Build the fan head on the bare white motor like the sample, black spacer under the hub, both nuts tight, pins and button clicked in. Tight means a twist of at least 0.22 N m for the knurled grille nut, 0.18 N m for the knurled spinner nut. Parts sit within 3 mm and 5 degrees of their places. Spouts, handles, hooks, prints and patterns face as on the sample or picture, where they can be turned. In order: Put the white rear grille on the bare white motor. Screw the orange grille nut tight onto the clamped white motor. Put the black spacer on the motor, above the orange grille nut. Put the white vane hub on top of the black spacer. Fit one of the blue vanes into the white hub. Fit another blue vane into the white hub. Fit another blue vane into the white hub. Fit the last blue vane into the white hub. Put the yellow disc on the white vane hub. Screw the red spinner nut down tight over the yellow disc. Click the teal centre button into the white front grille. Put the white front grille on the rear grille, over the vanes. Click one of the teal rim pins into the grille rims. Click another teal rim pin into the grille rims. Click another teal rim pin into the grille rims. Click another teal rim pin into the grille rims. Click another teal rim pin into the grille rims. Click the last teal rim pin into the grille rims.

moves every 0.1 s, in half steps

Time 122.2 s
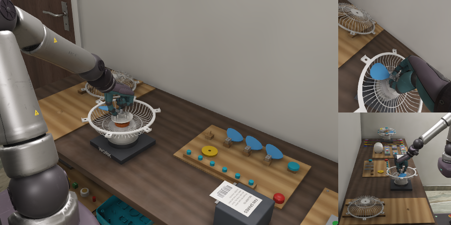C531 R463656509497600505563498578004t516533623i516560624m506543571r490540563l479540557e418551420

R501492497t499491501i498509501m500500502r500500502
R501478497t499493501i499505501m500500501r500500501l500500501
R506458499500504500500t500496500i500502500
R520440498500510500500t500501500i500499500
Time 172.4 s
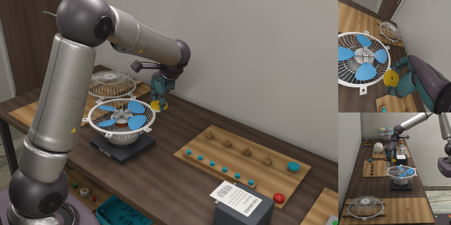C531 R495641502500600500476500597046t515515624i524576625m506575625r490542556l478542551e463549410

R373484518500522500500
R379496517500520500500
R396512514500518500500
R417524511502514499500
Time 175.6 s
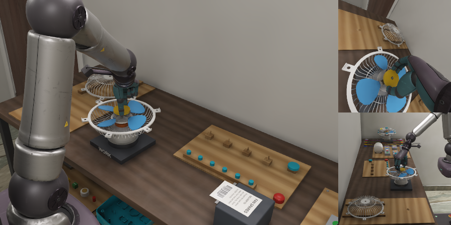C531 R467650506500600500494500600046t515515624i524576625m506575625r490542556l478542551e453546410

hold
hold
hold
hold
Rt501506500i499497500m500497499
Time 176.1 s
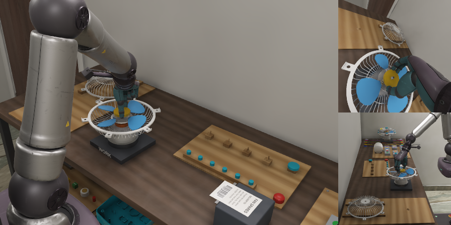C531 R467652506500600500494500600046t515515624i524576625m506575625r490542556l478542551e454547410

Rt499500500i500499500m500499500
Rt500498500i500502500m500502500
Rt500496500i500504500m500505500
Rt500494500i500507500m500510500r500499502l500499501
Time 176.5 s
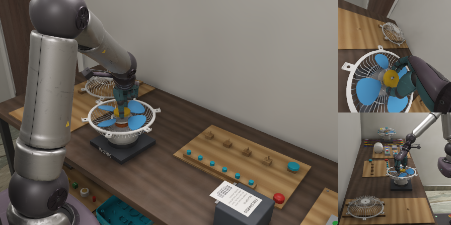C531 R467652506500600500494500600051t515512624i524579625m506577625r490542556l478542551e454547410

Rt500496500m500508500r500497503l501498505
Rt500499500m500504500r500499506l500499504
Rr500499504l501498504
Rr500500503l500499504
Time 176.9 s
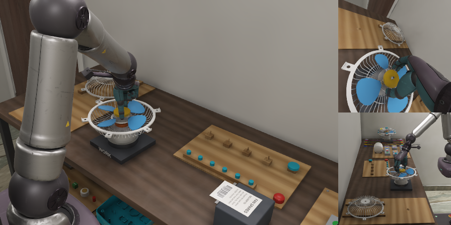C531 R467652506500600500494500600061t515508624i524584625m506584625r490540561l478540555e454547410

Ri499500500r500500502l501499504
Rr500500502
Rr500500502
Rr500500502
Rr500500502
R500496496t500505500i500495500m500495500
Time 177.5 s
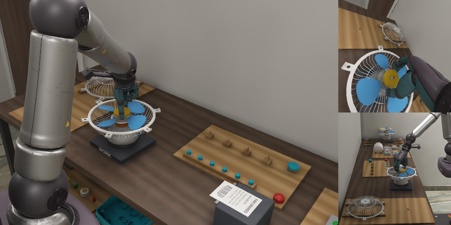C531 R467652506500600500494500600060t515509624i523584625m506584625r490540565l479539559e454547410

R500482496
R503468494t500505500i500495500m500495500
R524458485500498500500t500504500i500495500m500495500
R547460469t500504500
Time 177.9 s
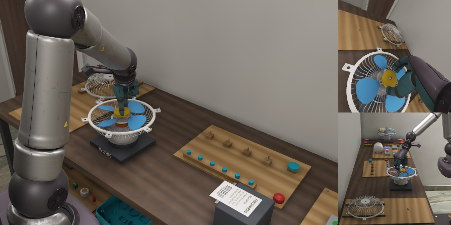C531 R468648505500600500493500600048t515514624i523578625m506578625r490540566l479539559e453546408

R578468455500496500500t500499500i501500500m500499500
R596480442500494500500t500504500i500498500m500498500r500500499
R608490436500492500500t500502500i500499500m500499500r500501500
R615498432500492500500t500504500i500498500m500498500
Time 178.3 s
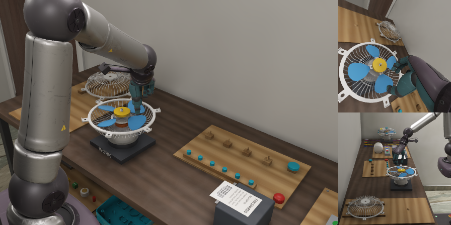C531 R480644498500600500491500600044t515517624i524576625m506576625r490540566l479539559e455545403

R617504431500492500500t500501500i500501500m500501500r500500501
R619508430500492500500i500501500m500501500
R618512428500492500500
R618514428500492500500
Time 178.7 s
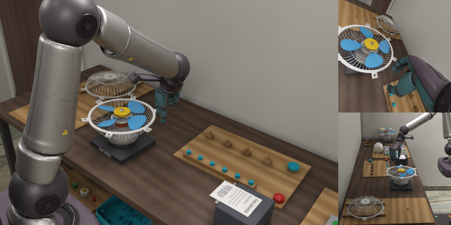C531 R503645486500600500486500599042t515519624i524576625m506576625r490540566l479539559e462547402

R616518429500490500500i500499500e558520507
R617520431500490500500
R615522432500490500500
R615522432500490500500
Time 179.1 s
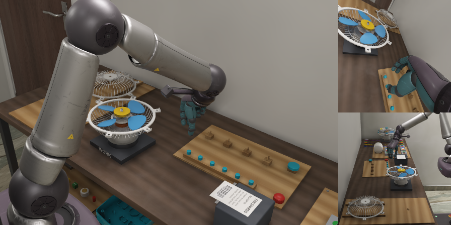C531 R522649475500600500480500598042t515519624i524575625m506576625r490540566l479539559e472550403

R614524430500492500500
R615526432500492500500
R615528432500492500500
R615530432500490500500
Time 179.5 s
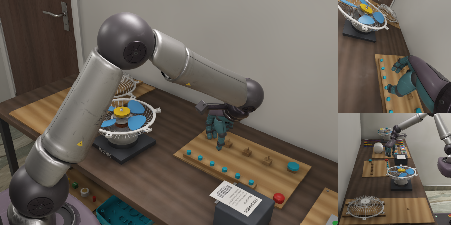C531 R542653465500600500475500597042t515519624i524575625m506576625r490540566l479539559e485557403

R614532433500490500500
R613534431500492500500
R611538432500492500500
R610542435499492498500
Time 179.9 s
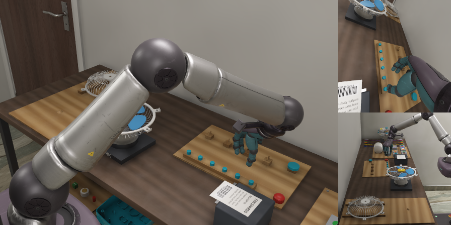C531 R561659454499600500470500595042t515519624i524575625m506576625r490540566l479539559e500568401

R605546438499492498500
R598548441500494500500
R582550450500494500500
R566550459
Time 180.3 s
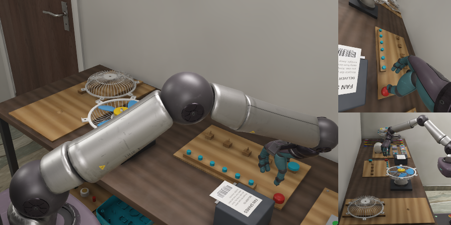C531 R579667444499600500466500594042t515519624i524575625m506576625r490540566l479539559e512583399

R545544473
R527538483499498498500
R511524491
hold
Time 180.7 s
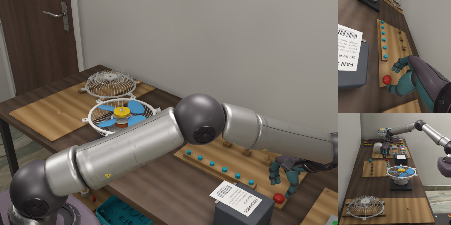C531 R585674441499600500465500594042t515519624i524575625m506576625r490540566l479539559e518592398

hold
hold
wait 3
R495498503
hold
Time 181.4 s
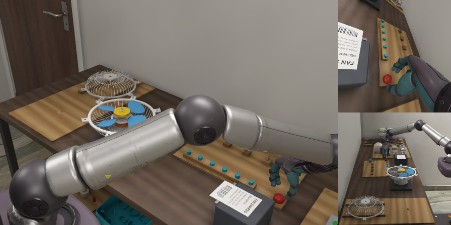C531 R585674440500600500465500594042t515519624i524575625m506576625r490540566l479539559e518593398

R495498503
hold
hold
hold
R497510499502500499500
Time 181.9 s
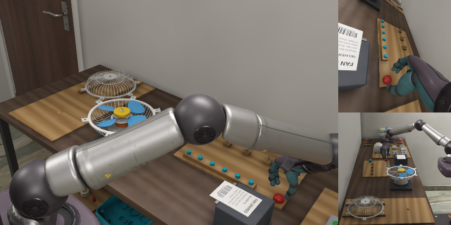C531 R585674441500600500465500594042t515519624i524575625m506576625r490540566l479539559e518592398

R497524499
R497532499
R497532499
R497526499
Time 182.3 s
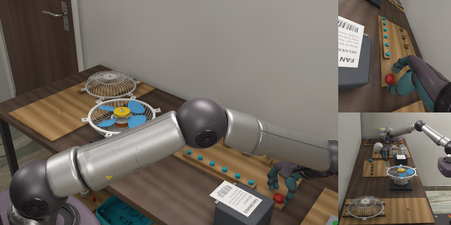C531 R585679441500600500465500594042t515519624i524575625m506576625r490540566l479539559e519594398

R497520499
hold
R497504499
Re500502509
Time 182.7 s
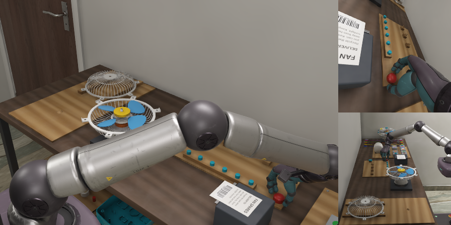C531 R585681441500600500465500594042t515519624i524575625m506576625r490540566l479539559e519595398

hold
hold
hold
hold
Rt500505500i500495500m500495500
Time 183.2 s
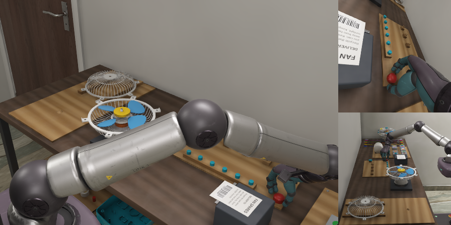C531 R585681441500600500465500594041t515519624i524575625m506576625r490540566l479539559e519595399

hold
Rt500505500i500495500m500495500
Rt500504500i500495500m500495500
Rt500504500i500495500m500495500
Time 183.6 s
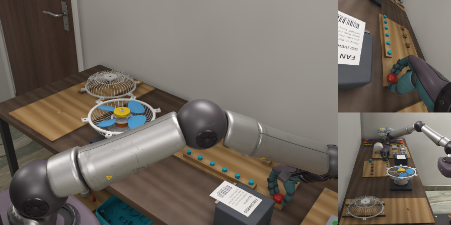C531 R585681441500600500465500594030t515524625i524568625m506570625r490540566l479539559e519595399

Rt500504500i500495500m500495500
Rt500505500i500495500m500495500
Rt500500499i500500499m500495500
Rt500506499i499497499m500498499
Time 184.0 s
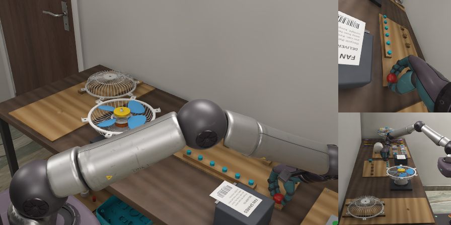C531 R585681441500600500465500594024t515526625i524565626m506564626r490540566l479539559e519595399

Rt501515496i499494498m500495497r500500497l500501498
Rt502519495i499492498m500494497l501500497
Rr500500497l501500497
Rt501516496i499491498r500500497l501500497
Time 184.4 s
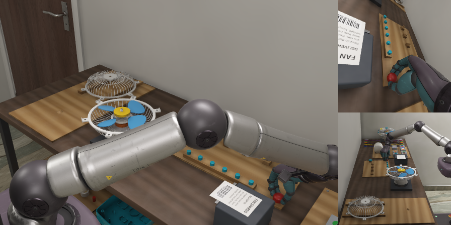C531 R585681441500600500465500594021t515528624i524565625m507564625r490540563l479539556e519595399

Rr500500497
Rr500500497l500500498
Rm499493497r500500497l500500498
hold
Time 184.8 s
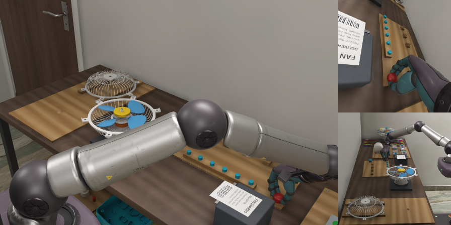C531 R585681441500600500465500594021t515528624i524565625m506564625r490540559l479539553e519595399

Rr500501497l500501498
R498496501
R498482501
R496464502500496500500r499501499l500501499
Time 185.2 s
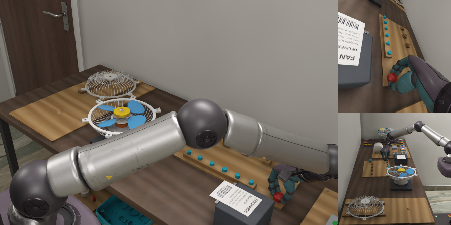C531 R585681441500600500465500594021t515528624i524565625m506564625r491541557l479540552e519595399

R483444507500488500500
R468432516500480500500
R441428530500468500500t502516496r500502499l500501500
R421428543500460500500
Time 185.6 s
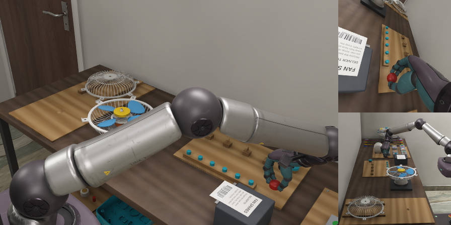C531 R579670444500600500453500588021t515528624i524565625m506564625r490542556l478541551e516590400

R402432554500452500500
R391438560500448500500
R388446562500444500500t502518494i498490497m500493497
R384452564500442500500t503520493i498489496m500491497
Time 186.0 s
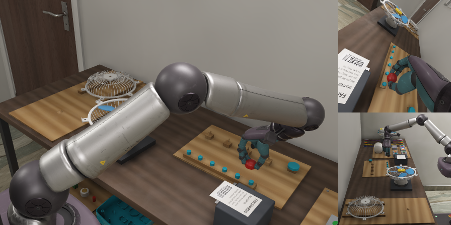C531 R562660454500600501429500570021t515528624i524565625m506564625r490543556l478542551e508579404

R383458565499440503500t503522492i498488496
R383460565499438503500t503520494i498489497
R383464565498436501500t502517495i498490497m500493497e457468547
R383464565500436500500t502515496e455470547
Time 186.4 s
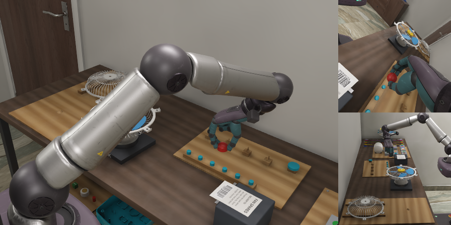C531 R545654463500600500411500545021t516529624i523565625m506564625r490543556l478542551e501572410

R381468566500434500500t501515496i499490497m500494498
R381470566501434502500
R381470566501434502500
R380474564500434500500
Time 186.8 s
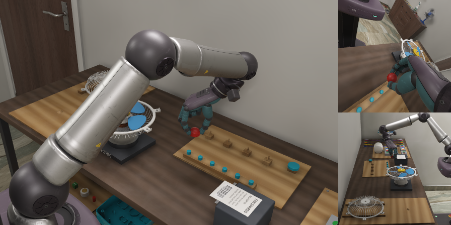C531 R522649475500600500400500503021t515528624i524565625m506564625r490543556l478542551e494568418

R381474566500436500500
R380476564498436501500
R381480566498438501500t502517495m500493497
R381482566500438500500t502516496
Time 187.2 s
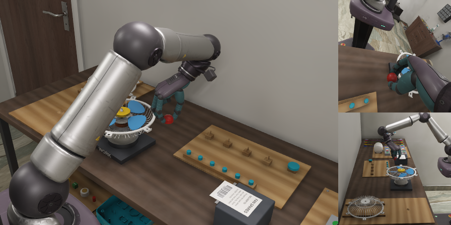C531 R502645486500600500406500467021t515528624i524565625m506564625r490543556l478542551e487567425

R381484566501440502500
R380486564501444502500t502517495
R383488562501448502500t501516496m500494498
R389494559500452500500
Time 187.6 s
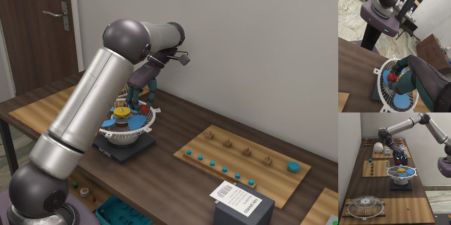C531 R485643496499600500419499441021t515528624i524565625m507564625r490543556l478542551e481568435

R402498554500460500500e457520558
R417504544500466500500
R438510532500476500500
R459514520500482500500
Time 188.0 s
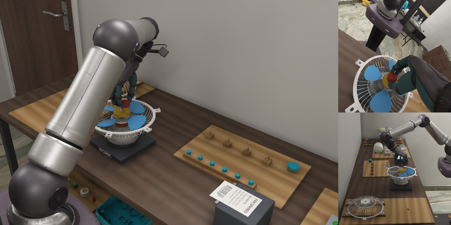C531 R469644505500600499434499425021t515528624i524565625m507564625r490543556l478542551e474571443

R478512510
R490506503
hold
hold
hold
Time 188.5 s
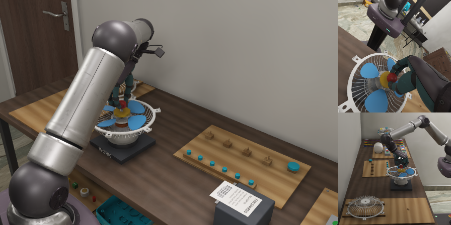C531 R467645506500600499437499423021t515528624i524565625m507564625r490543556l478542551e473573445

hold
hold
R502498495
R503500494
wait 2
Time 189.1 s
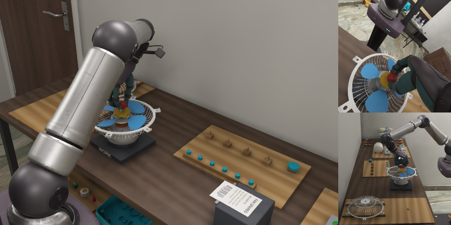C531 R467645505500600499437499423021t515528624i524565625m507564625r490543556l478542551e473573445

hold
R501500497t503516495
R499502498502498499500
R499506498
R499510498
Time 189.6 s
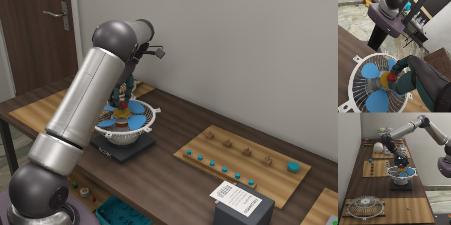C531 R467646505500600500437500422021t516528624i524565625m507564625r490543556l478542551e473573445

R501510497
R501508497
hold
Rt501517495
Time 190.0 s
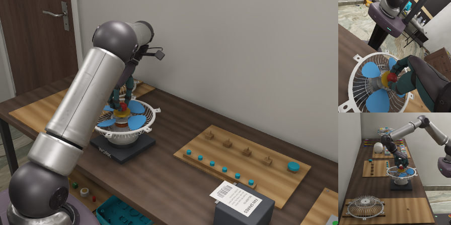C531 R467647505500600500437500422021t516528624i524565625m507564625r490543556l478542551e473573445

Rt501519494i498489497m499492497
Rt502521493i498488496
Rt502522492m499491496
Rt502522493
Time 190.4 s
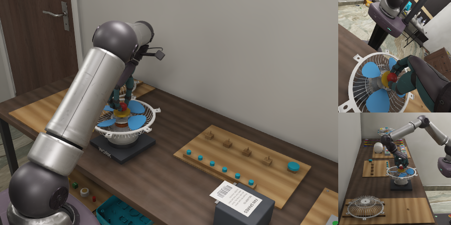C531 R467647505500600500437500422021t516529624i524565625m506564625r490543556l478542551e473573445

R498502496501514502500
R500502496501540502500
R500500496500574500500
R502496495500604500500t502518495i499489497m500493498
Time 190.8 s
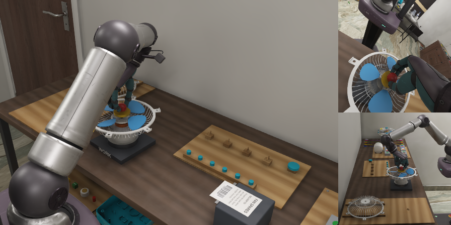C531 R467648505500600500424500435021t514529624i524564625m506564625r490543556l478542551e475571443

R500496496500624500500t503516495i499491497m500494498
R500494496500634500500t503519494i498490497m500493497
R500494496500638500500t504521493i498489497m500491497
R500496496503638501500t504523493e452426410
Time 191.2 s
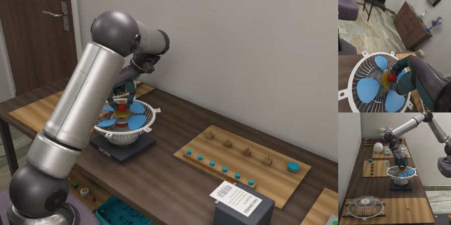C531 R467648505500600499400500502021t514528624i524564625m506564625r490543556l478542551e475562430

R499496494503640501500
R499496494502640499500t505523493
R497496495500640500500
R497496495500640500500
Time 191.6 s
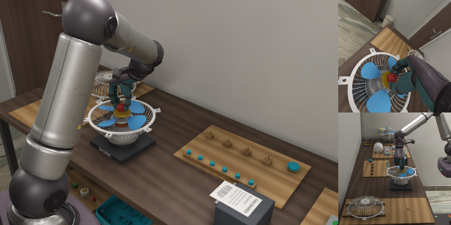C531 R467648505500600500431500573021t513528624i524564625m506564625r490543556l478542551e463551416

R497496495502628499500
R497496495502608499500
R497496495502590499500
R495496496502580499500
